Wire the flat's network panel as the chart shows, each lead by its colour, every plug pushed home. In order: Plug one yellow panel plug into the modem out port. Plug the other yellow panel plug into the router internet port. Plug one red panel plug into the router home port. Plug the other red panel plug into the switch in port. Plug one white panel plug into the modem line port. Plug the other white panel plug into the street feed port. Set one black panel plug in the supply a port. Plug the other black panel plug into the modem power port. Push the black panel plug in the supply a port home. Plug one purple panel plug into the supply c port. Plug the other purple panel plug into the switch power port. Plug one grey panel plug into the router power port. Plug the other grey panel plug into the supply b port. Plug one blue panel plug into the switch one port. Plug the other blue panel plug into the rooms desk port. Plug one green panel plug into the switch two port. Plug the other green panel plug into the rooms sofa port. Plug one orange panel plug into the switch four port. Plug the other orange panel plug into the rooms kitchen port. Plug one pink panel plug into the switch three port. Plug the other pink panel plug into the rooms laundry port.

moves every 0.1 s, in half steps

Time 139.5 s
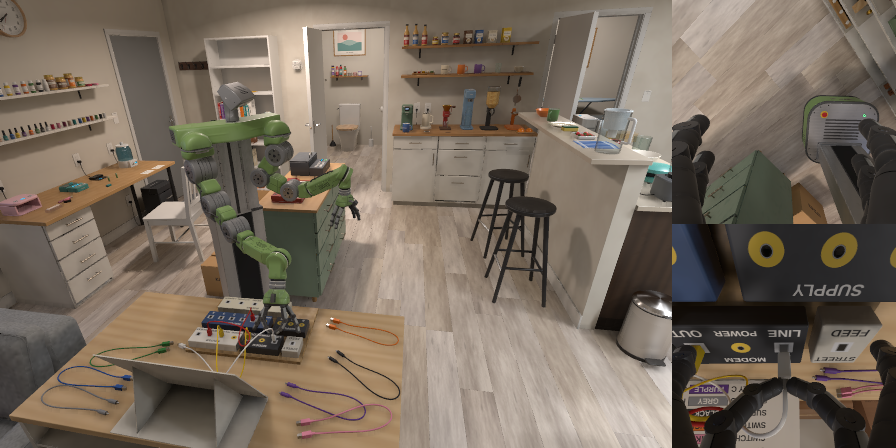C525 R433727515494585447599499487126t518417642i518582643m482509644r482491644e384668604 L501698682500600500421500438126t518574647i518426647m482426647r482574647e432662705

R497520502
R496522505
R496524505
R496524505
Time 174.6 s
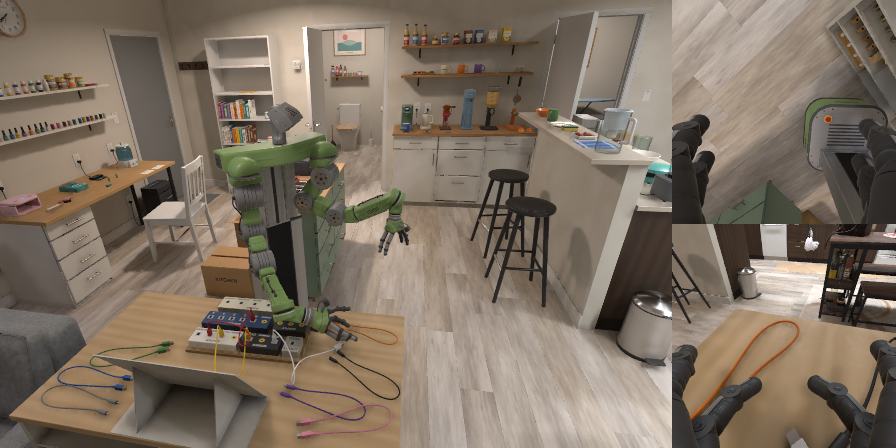C525 R501729519591541511512500401126t518418642i518582643m482530647r482471646e413697582 L558718647500600500421500438126t518574647i518426647m482426647r482574647e490683670

hold
hold
Rm500490500r500510500
hold
hold
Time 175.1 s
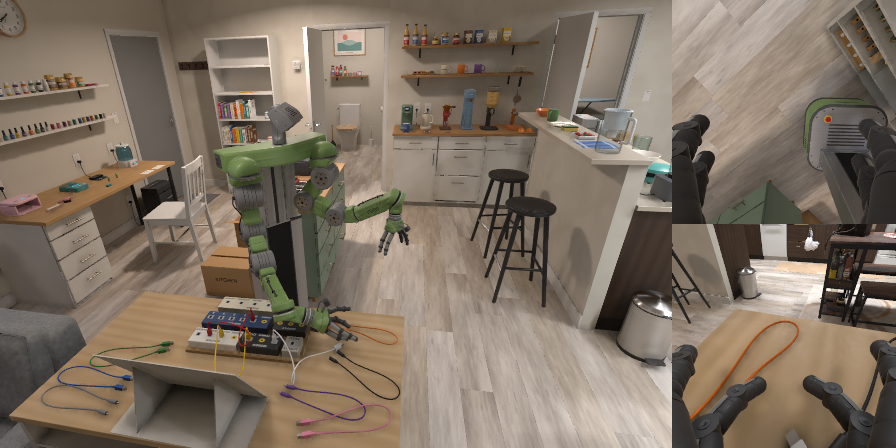C525 R501729518591541511512500401126t518418642i518582643m482523647r482477646e414697582 L558718647500600500421500438126t518574647i518426647m482426647r482574647e490683670

hold
hold
hold
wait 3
R487504495501492502500
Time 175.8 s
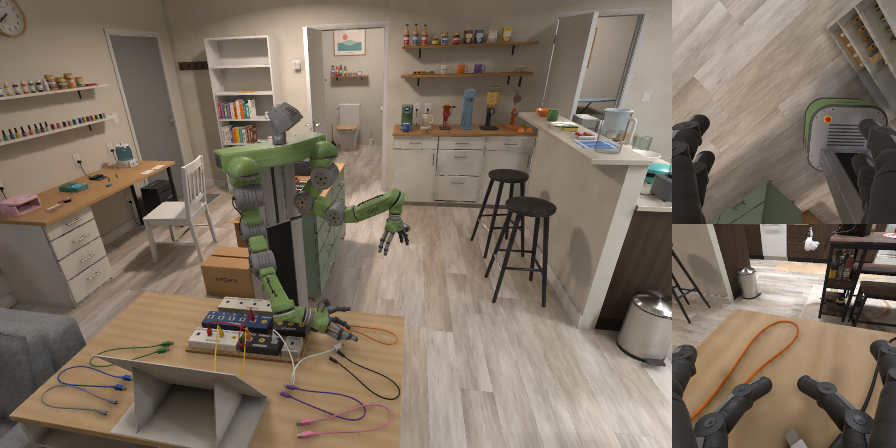C525 R501729519591541511513500401126t518417642i518582643m482520647r482481646e414697582 L558718647500600500421500438126t518574647i518426647m482426647r482574647e490683670

R472512485500482503500
R460518475498472504500
R450524467497464507500
R443524465499462508500
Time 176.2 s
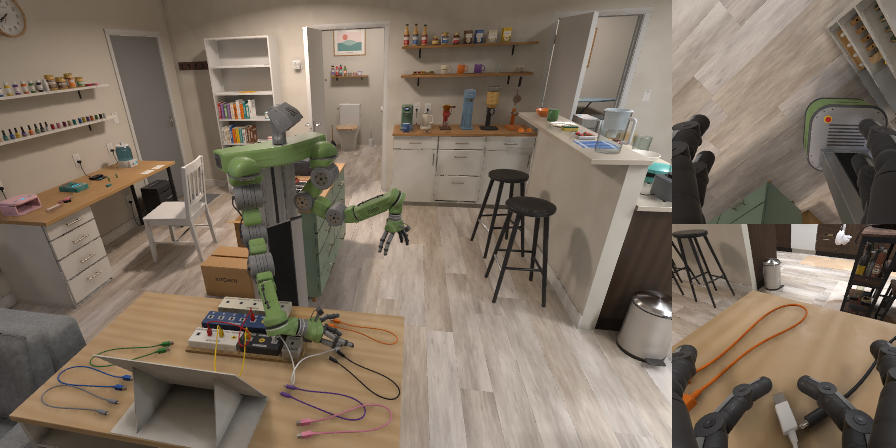C525 R492733513585544530533500406126t518417642i518582643m482520647r482481646e415692569 L558718647500600500421500438126t518574647i518426647m482426647r482574647e490683670

R445524468499464508500
R464528481499474506500
R484530494498488504500
R495530503
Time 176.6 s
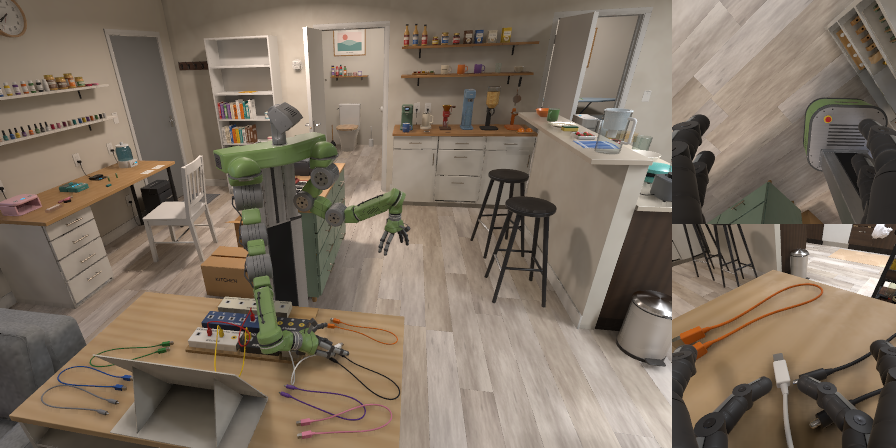C525 R486740510578547542547501412126t518417642i518582643m482520647r482481646e417684554 L558718647500600500421500438126t518574647i518426647m482426647r482574647e490683670

R498522501498500501500
hold
R500502500
R500502503
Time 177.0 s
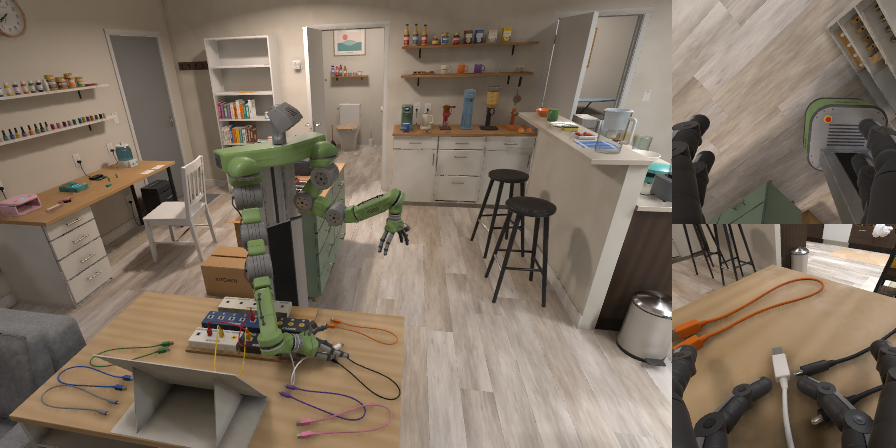C525 R486742510578547541547500412126t518417642i518582643m482519647r482481646e417684553 L558718647500600500421500438126t518574647i518426647m482426647r482574647e490683670

hold
Rm500499500r500509500
Rm500482497r500518498
Rr500515498
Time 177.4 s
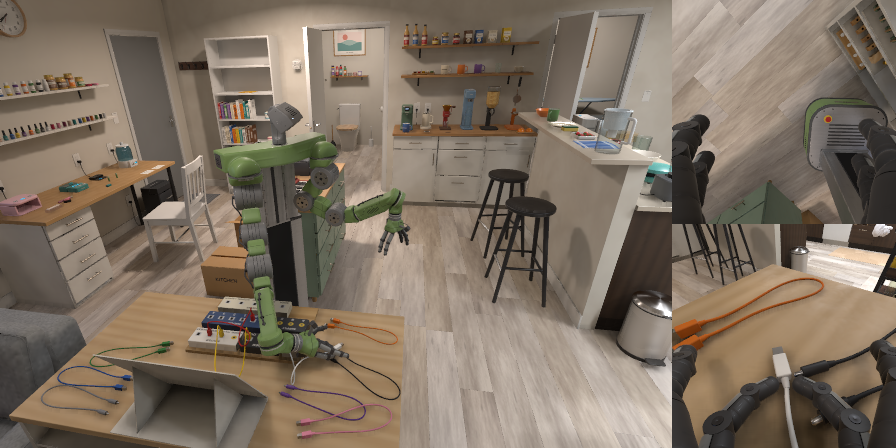C525 R486742510578547541547500412126t518417642i518582643m482511646r482490646e417684553 L558718647500600500421500438126t518574647i518426647m482426647r482574647e490683670

Rm500488499r500505500
Rm500493499r497498501
Rt500499500r496497501
Rm500495498r495497501
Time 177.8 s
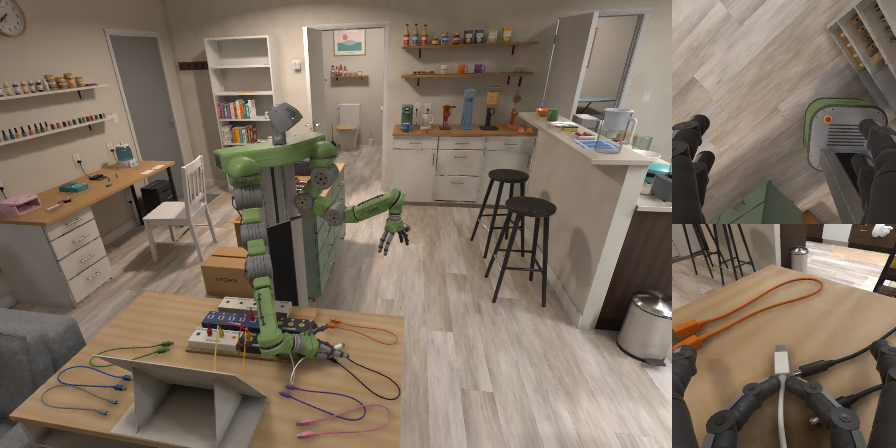C525 R486742510578547541547500412126t518417642i518582643m482508647r482489647e417684553 L558718647500600500421500438126t518574647i518426647m482426647r482574647e490683670

Rm501494498r495496502
Rm501493498r495494502
Rm501492499r495493502
Rm501493499r494493502
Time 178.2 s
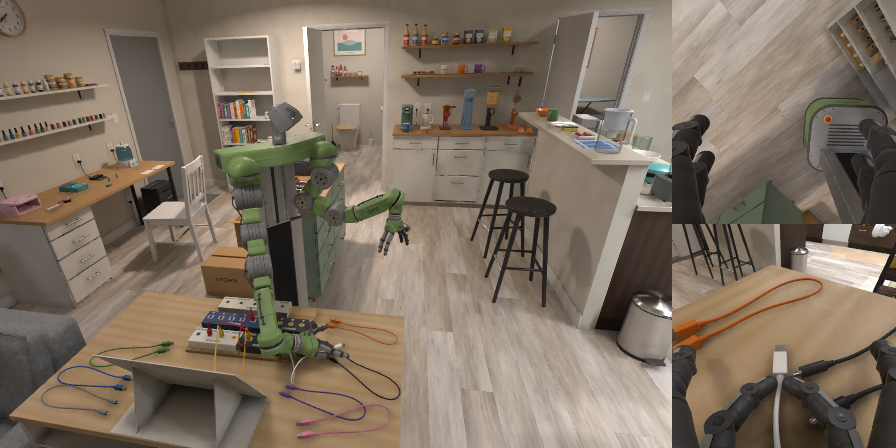C525 R486741510578547541547500412126t518416642i518582643m482505647r482485648e417684553 L558718647500600500421500438126t518574647i518426647m482426647r482574647e490683670

Rm502494499r494493502
Rm502496499r494493502
Rm500494494r500513497
Rm500497495r500524489
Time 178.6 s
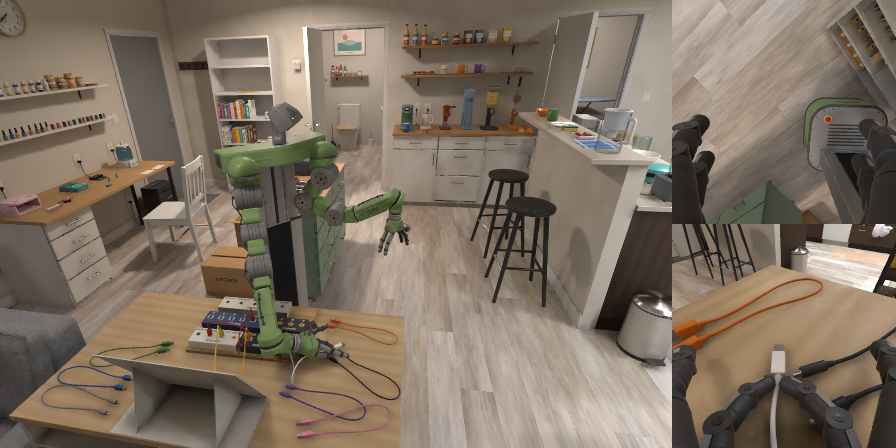C525 R486741510578547541547500412126t518416642i518582643m482503646r482485649e417684553 L558718647500600500421500438126t518574647i518426647m482426647r482574647e490683670

Rm500498496r500523489
Rm500496497r500518491
Rm500492497r499514493
Rr499513494
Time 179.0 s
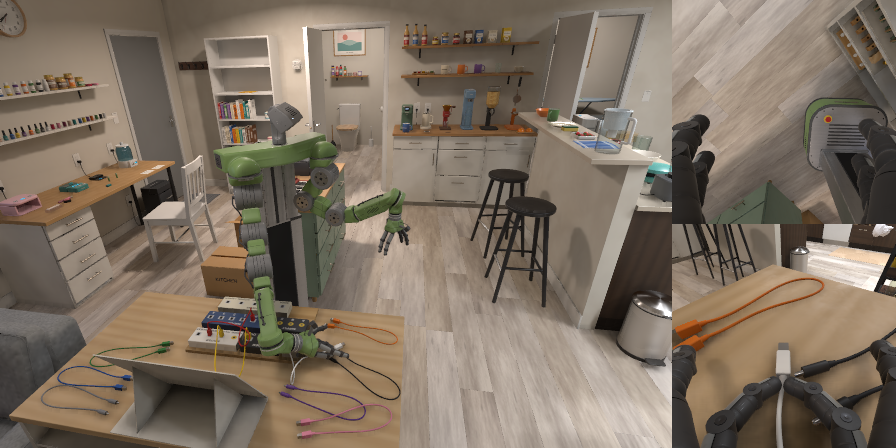C525 R486742510578547542547500412126t518416642i518582643m482507645r482490646e417684553 L558718647500600500421500438126t518574647i518426647m482426647r482574647e490683670

Rm500492497r499513494
Rr499513494
Rr499513494
Rr499512494
Rr499512494
Rm500493497r499512494
Rr499512494
Rr499512494
Rr498512494
Rr498512495
R500492503r498512495
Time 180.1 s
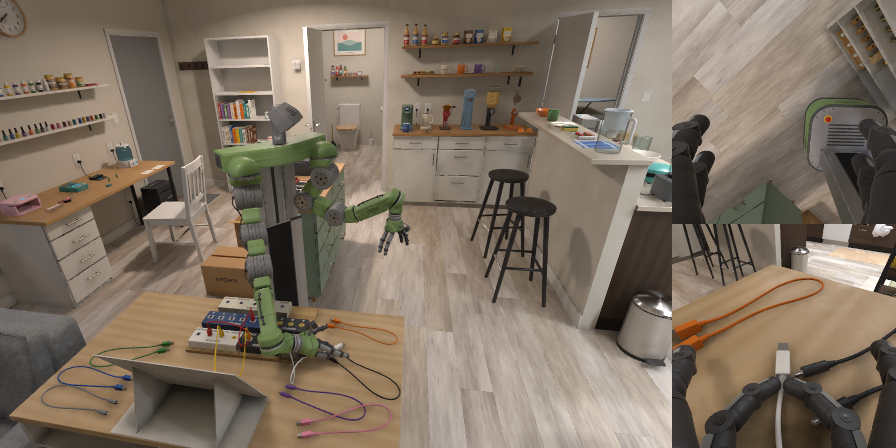C525 R486742510578547542547500412126t518416642i518582643m482506645r482489646e417684553 L558718647500600500421500438126t518574647i518426647m482426647r482574647e490683670

R500474503m500494498r498512495
R500462503r498512494
R498472501r498513494
Rr498513493
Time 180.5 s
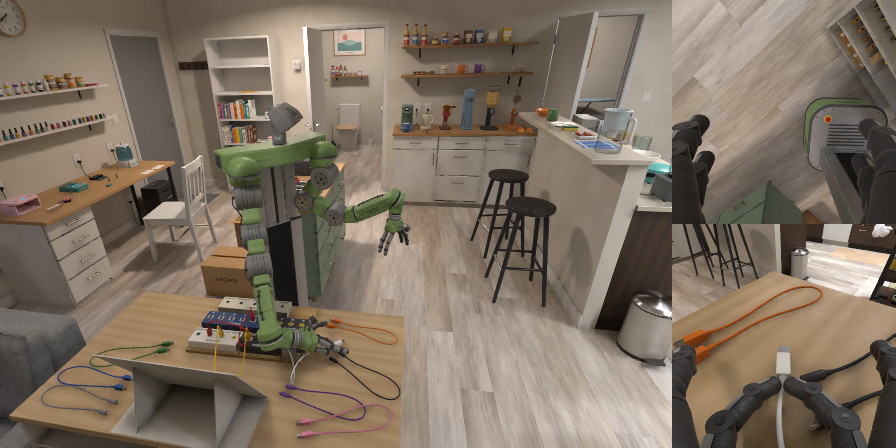C525 R486737510578547541547500412126t518416642i518582643m482507645r482490646e417684555 L558718647500600500421500438126t518574647i518426647m482426647r482574647e490683670

Rr498513493
Rr498513493
Rr498513493
R500496503 L498498501
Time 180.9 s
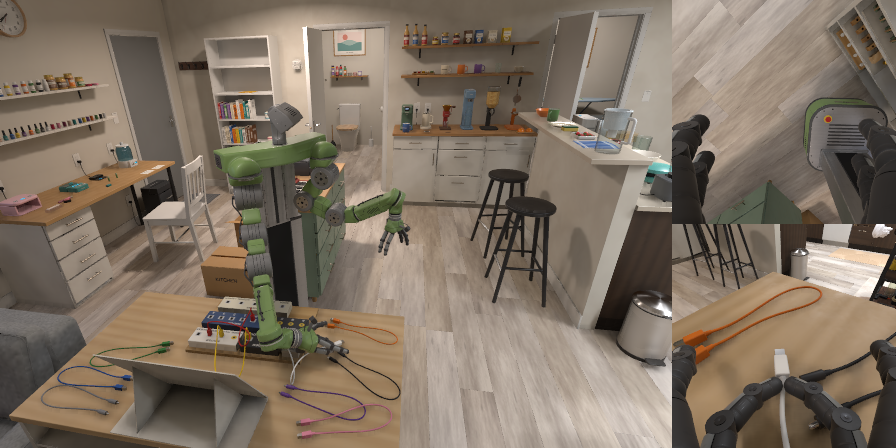C525 R486737510578547542547500412126t518416642i518582643m482507645r482491645e417684555 L558718647500600500421500438126t518574647i518426647m482426647r482574647e490683670

R500486503e500496503 L500488503e500486500
R500470503e501478502 L500472503e500470500
R500454503e500458500 L498456501e502456499
R500442503e500448500 L498442501e502452499
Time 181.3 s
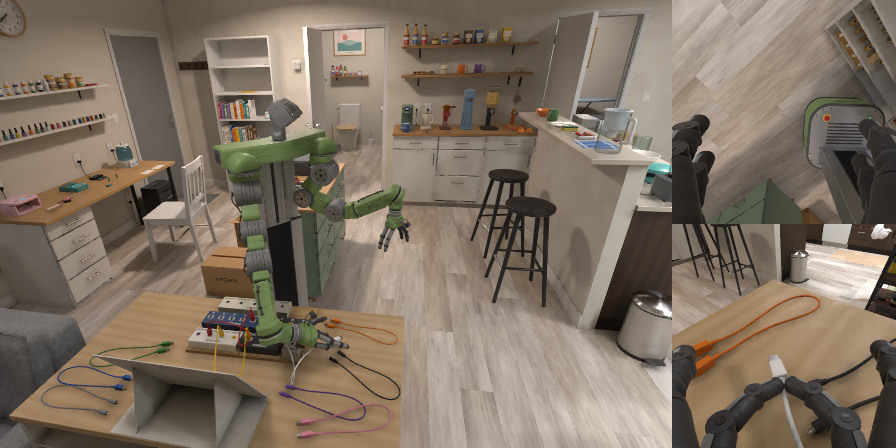C525 R486730510578547541547500412126t518416642i518582643m482507646r482492644e417680555 L558711647500600500421500438126t518574647i518426647m482426647r482574647e490677670

R498440504e500448500 L500440503e502454499
R497444502e500450500 L500444503e500454500
R498450501e500450497 L498450501e500456500
R500452500e500450497 L498452501e502454499
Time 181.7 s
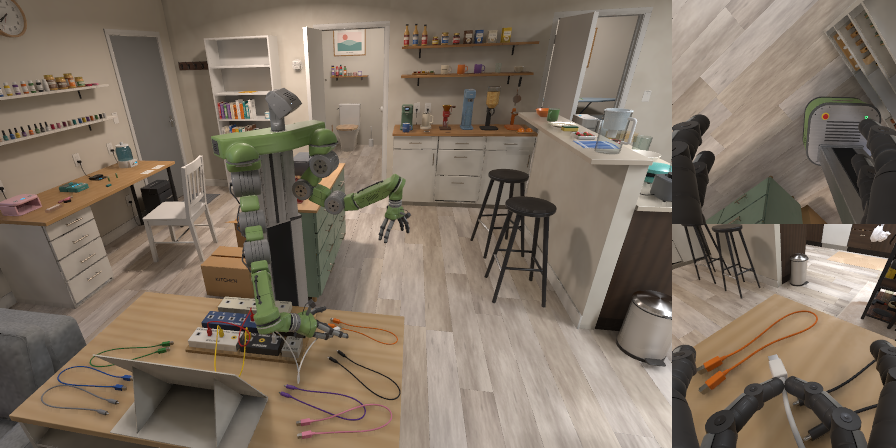C525 R486719510578547541547500412126t518416642i518582643m482507646r482492644e416670556 L558700647501600500421500438126t518574647i518426647m482426647r482574647e490667670

R500462503e502452496 L498462501e502454499
R500476503e502466496 L500476503e502470499
hold
hold
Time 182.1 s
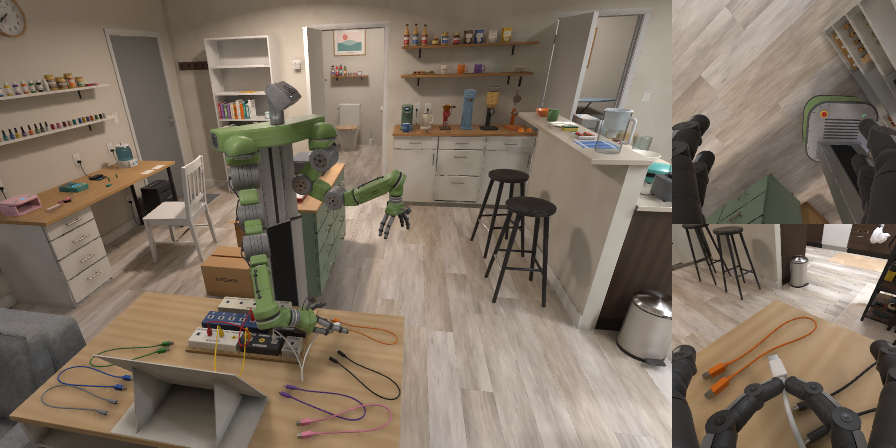C525 R486715510578547542547500412126t518416642i518582643m482508646r482492644e417663555 L558696647500600500421500438126t518574647i518426647m482426647r482574647e490661670

R498498501 L498500501
hold
hold
R498486501
R498468501500500503500
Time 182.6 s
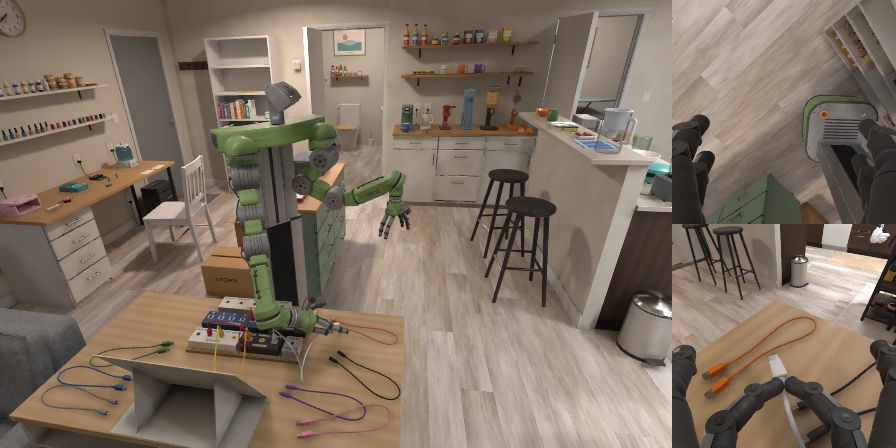C525 R486714510578547542547500412126t518416642i518582643m482508646r482492644e417663555 L558696647500600500421500438126t518574647i518426647m482426647r482574647e490661670

R497448502498502514500
R496432501494506529500
R488426497491508546500
R477426495488510558500
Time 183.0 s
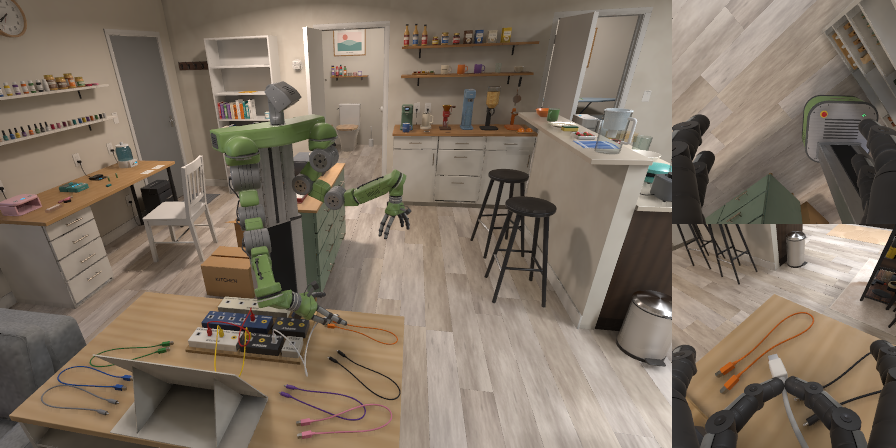C525 R484703509569562537543505410126t518416642i518582643m482508646r482492644e417658560 L558696647500600500421500438126t518574647i518426647m482426647r482574647e490661670

R465440493487512564500
R457454491488514565500
R449470494488516565500
R445482495488516565500
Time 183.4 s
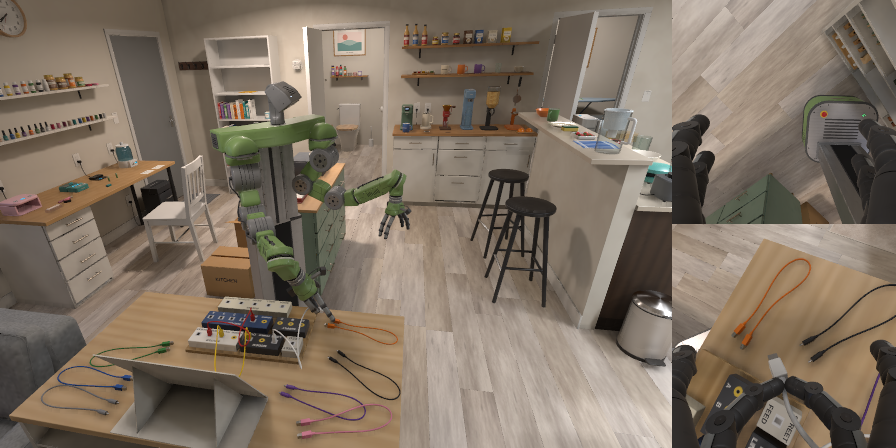C525 R476694507538590524529513405126t518416642i518582643m482508646r482492644e422648563 L558696647500600500421500438126t518574647i518426647m482426647r482574647e490661670

R443496499486516567500
R442504502486518567500
R445516505488520565500
R449526504487520564500e536504506
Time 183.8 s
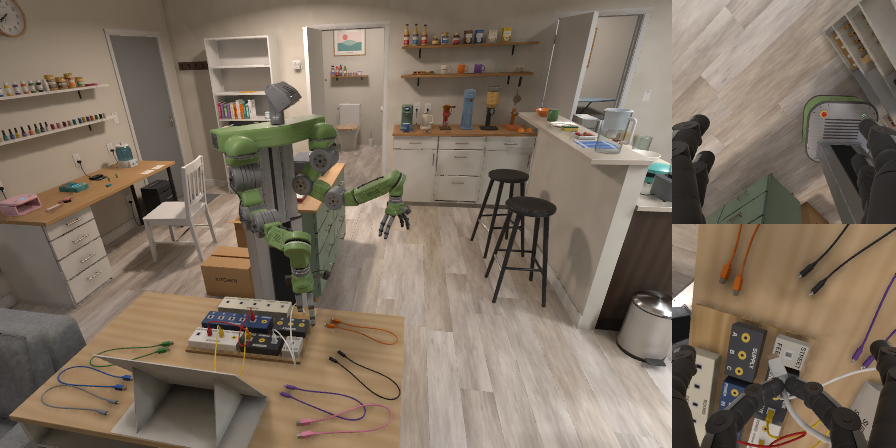C525 R463694506497599512510512401126t518416642i518582643m482508646r482492644e427643565 L558696647500600500421500438126t518574647i518426647m482426647r482574647e490661670

R457542506488520565500e542514500
R465556506488520565500
R474570504490518554500
R483582504492512537500
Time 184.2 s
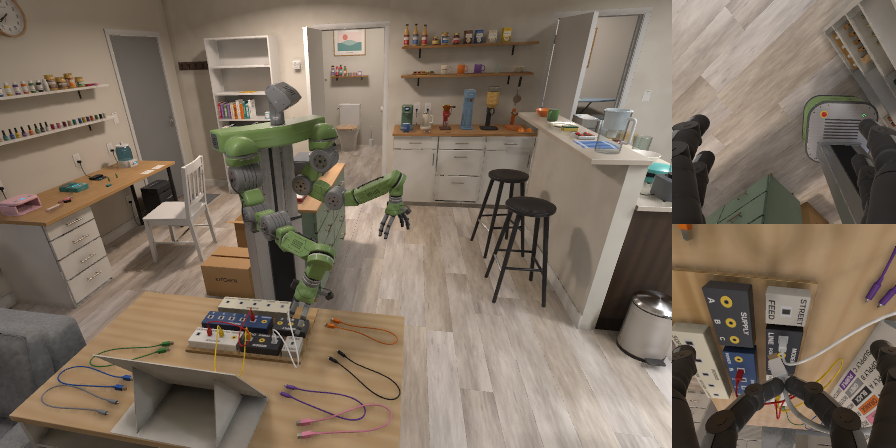C525 R455705507457590507492504400126t518416642i518582643m482508646r482492644e436646564 L558696647500600500421500438126t518574647i518426647m482426647r482574647e490661670

R491584504497506520500
R495576503
R498560501
R498544501
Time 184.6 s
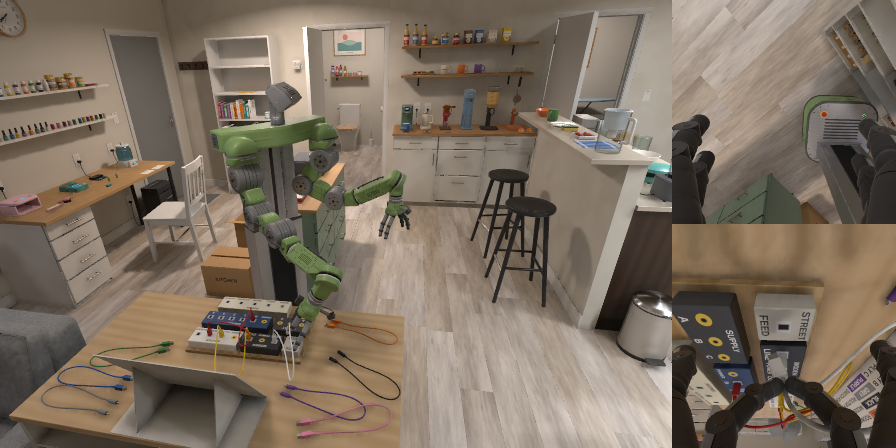C525 R453720507449586508489502401126t518416642i518582643m482508646r482492644e439653563 L558696647500600500421500438126t518574647i518426647m482426647r482574647e490661670

R498526501
hold
hold
hold
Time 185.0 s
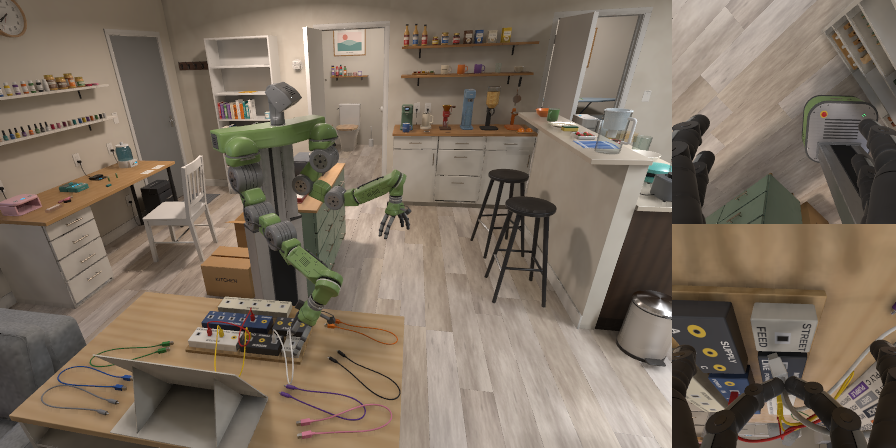C525 R454723507449586507489502401126t518416642i518582643m482508646r482492644e439655562 L558696647500600500421500438126t518574647i518426647m482426647r482574647e490661670

hold
R498498504493502497500
R498498504488504494500
R497496502486506490500e481528526
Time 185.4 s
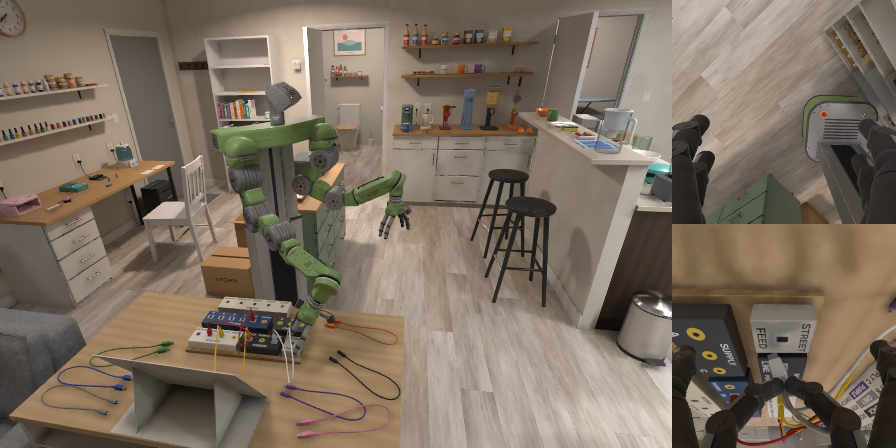C525 R454724507451587504488498401126t518416642i518582643m482508646r482492644e437657565 L558696647500600500421500438126t518574647i518426647m482426647r482574647e490661670

R498494501485506489500
R498496501486506490500
R498496501484506492500
R498496501484506492500
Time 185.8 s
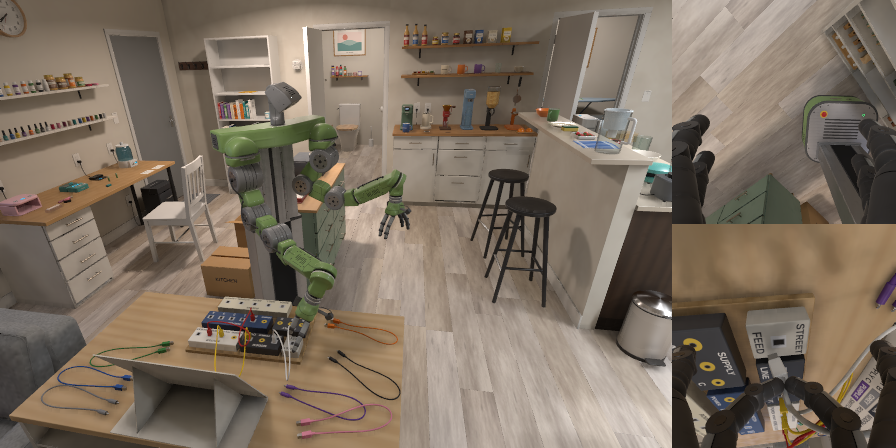C525 R454723507458591497483489402126t518416642i518582643m482508646r482492644e433662570 L558696647500600500421500438126t518574647i518426647m482426647r482574647e490661670

R497496502486504490500
R497496502486504490500
R497496502486506490500
R498496501486506490500
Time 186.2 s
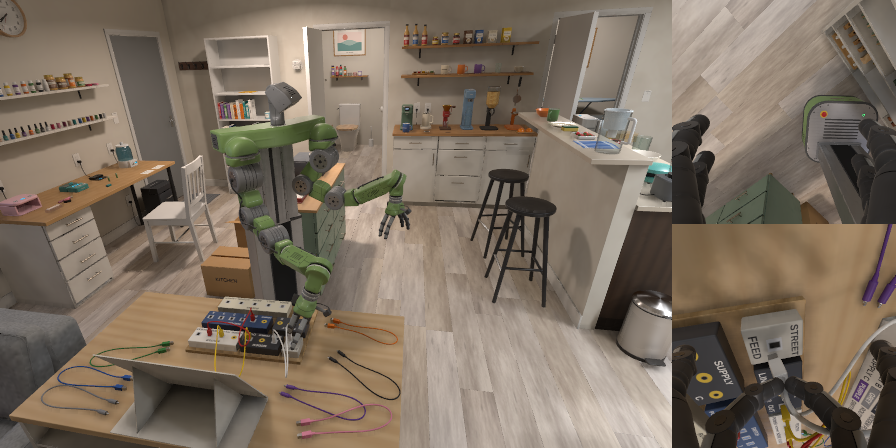C525 R454722507464592489478480404126t518416642i518582643m482508646r482492644e429665575 L558696647500600500421500438126t518574647i518426647m482426647r482574647e490661670

R498496501486506490500
R498496501484506492500
R498498504484506492500
R498502504
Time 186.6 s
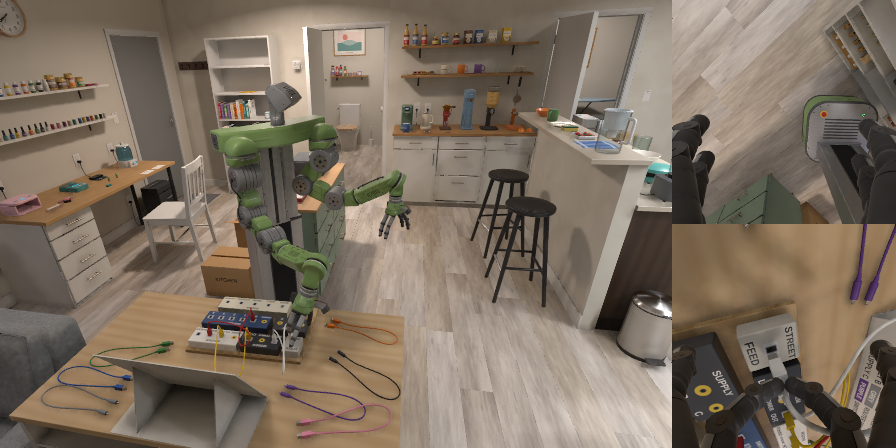C525 R454722506469593480473472408126t518416642i518582643m482508646r482492644e426669580 L558696647500600500421500438126t518574647i518426647m482426647r482574647e490661670

R498508501
R498512501
R498510501
R498508501499500498500
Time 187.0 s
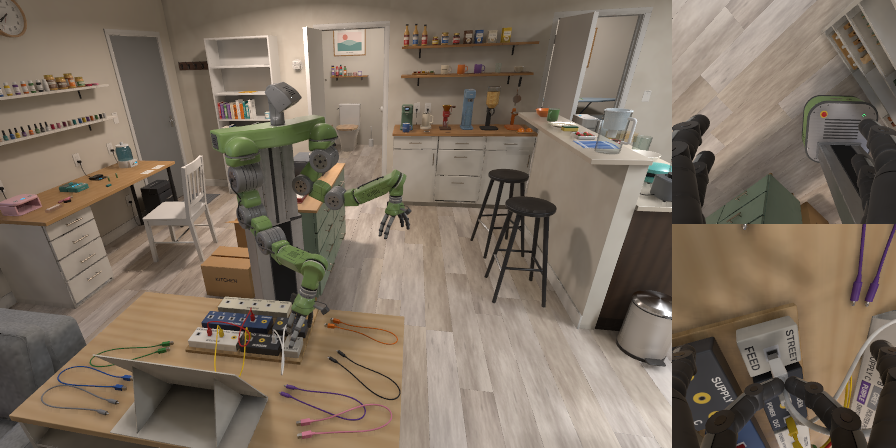C525 R454724506470593479472471409126t518416642i518582643m482508646r482492644e426670580 L558696647500600500421500438126t518574647i518426647m482426647r482574647e490661670

R498510501
R497512502
R497514502
R497516500
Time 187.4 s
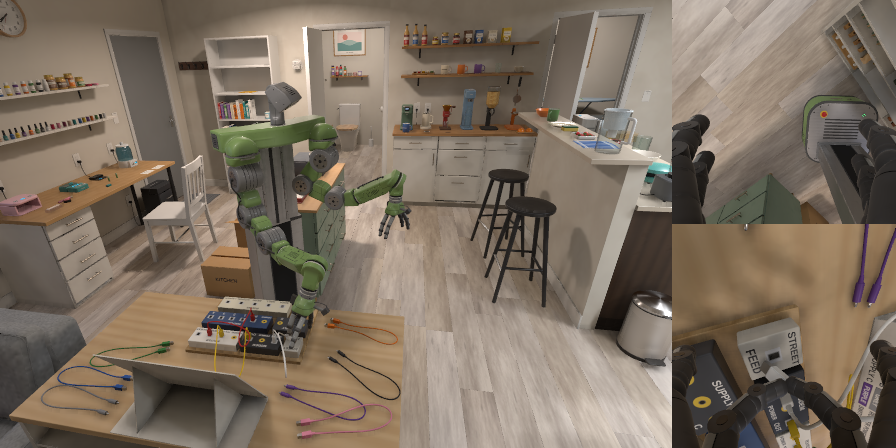C525 R454725507470593479472470409126t518416642i518582643m482507646r482496642e425670581 L558696648500600500421500438126t518574647i518426647m482426647r482574647e490661670

R499510498
hold
hold
hold
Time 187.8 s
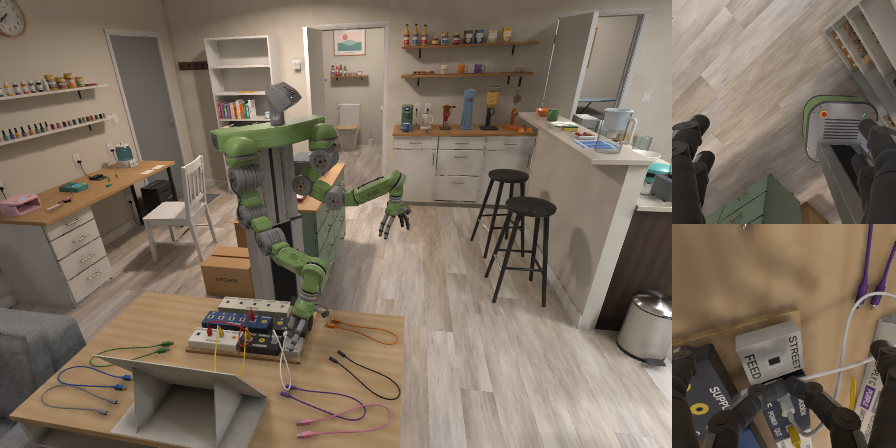C525 R454727506470593479472470409126t518416642i518582643m482507646r482496642e425671581 L558696647500600500421500438126t518574647i518426647m482426647r482574647e490661670

hold
Rt500502501m500510501r500489504
Rt500501500r500486504
Rt500499500m500509501r500487504
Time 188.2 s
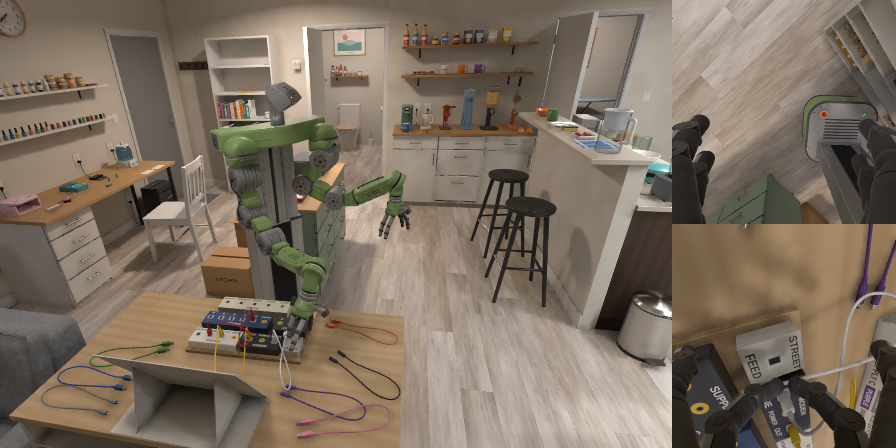C525 R454727506470593479472470409126t518418643i518582643m482513646r482489645e425671581 L558696647500600500421500438126t518574647i518426647m482426647r482574647e490661670

Rt500499499
hold
hold
hold
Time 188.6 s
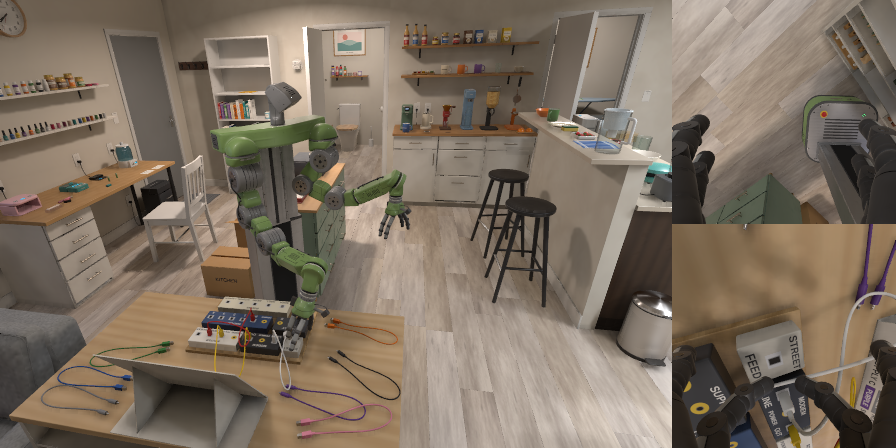C525 R454727506470593479472470409126t518417642i518582643m482518647r482482647e425671581 L558696647500600500421500438126t518574647i518426647m482426647r482574647e490661670

hold
hold
R503480505
R510458510
R519436516
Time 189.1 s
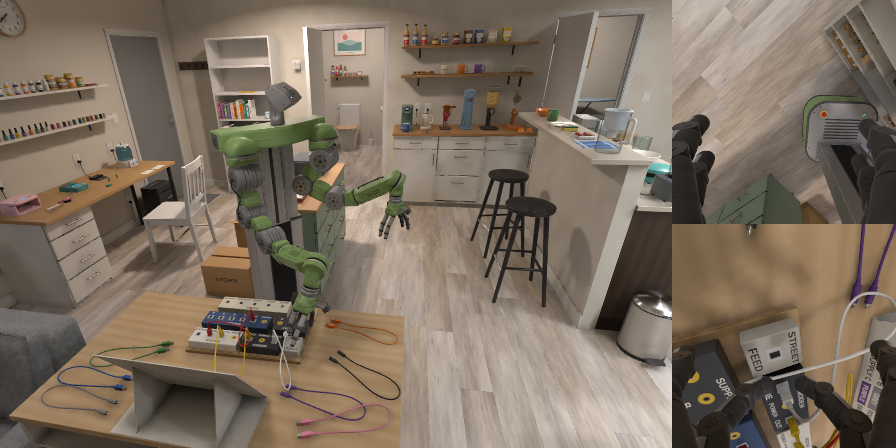C525 R455722508470593479472470409126t518417642i518582643m482518647r482482647e426670581 L558696647500600500421500438126t518574647i518426647m482426647r482574647e490661670

R523422518
R526414519
R526416519
R518422514
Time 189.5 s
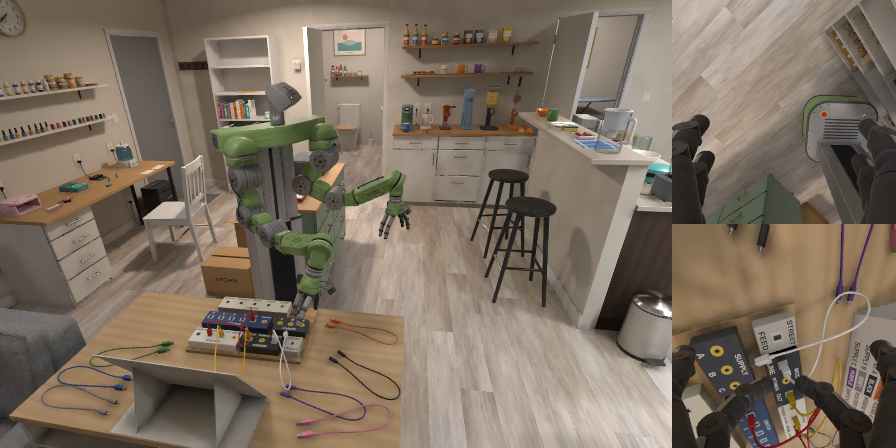C525 R461705511470593478472470409126t518417642i518582643m482518647r482482647e428662581 L558696647500600500421500438126t518574647i518426647m482426647r482574647e490661670

R509430509
R502444503
R498458501
R497476500
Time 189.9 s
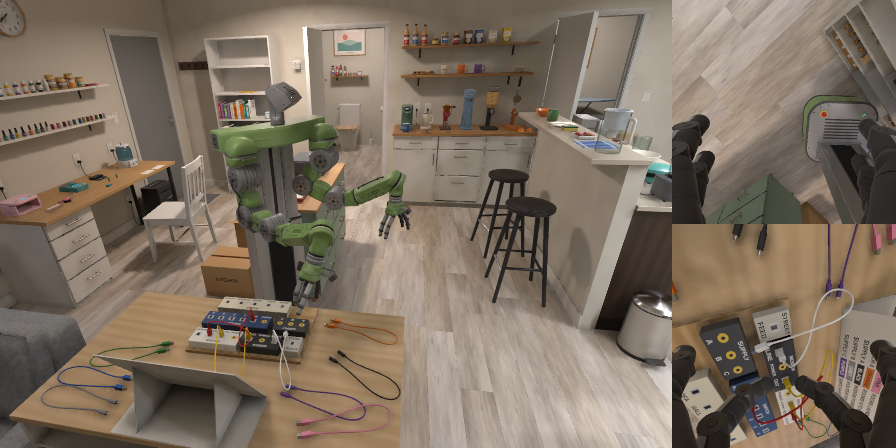C525 R462694512470593479472470409126t518417642i518582643m482518647r482482647e430655581 L558696647500600500421500438126t518574647i518426647m482426647r482574647e490661670

hold
hold
hold
hold
B501501500
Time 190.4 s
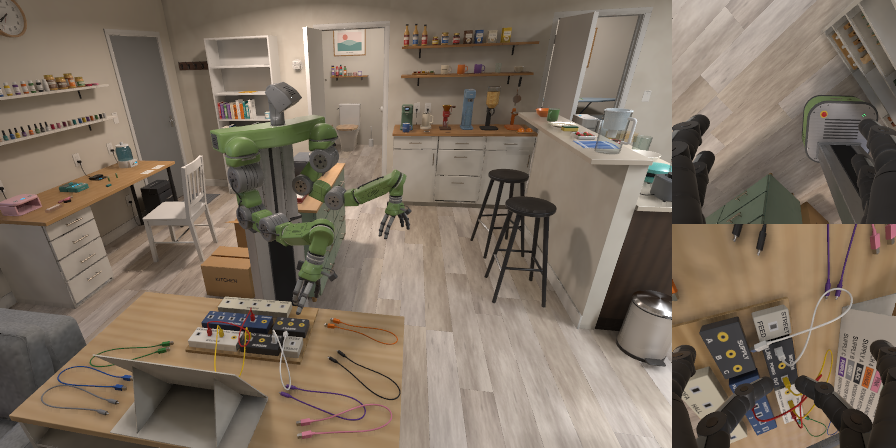C525 R462694512470593479472470409126t518417642i518582643m482518647r482482647e430655580 L558696647500600500421500438126t518574647i518426647m482426647r482574647e490661670

B503504500
B509509500
B516516500
R504500502 B523523501
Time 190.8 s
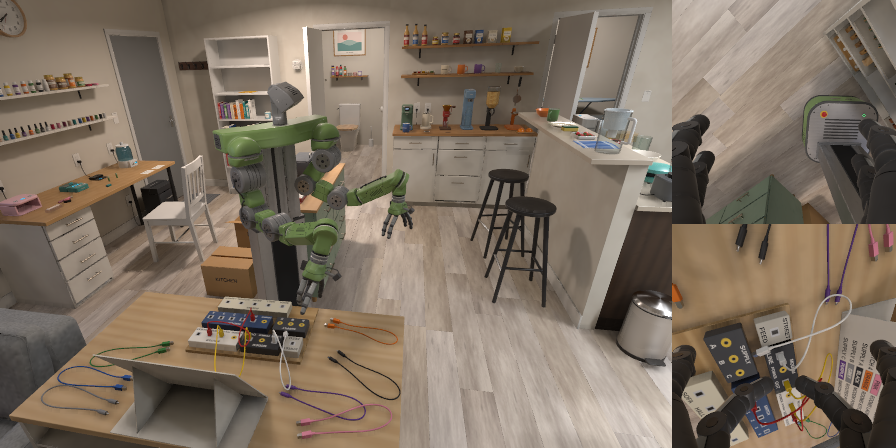C525 R467694511471593479472471409126t518417642i518582643m482518647r482482647e435655580 L563695647500600500421500438126t518574647i518426647m482426647r482574647e495661669

B528530501
B534536501
B539541501
B543544501
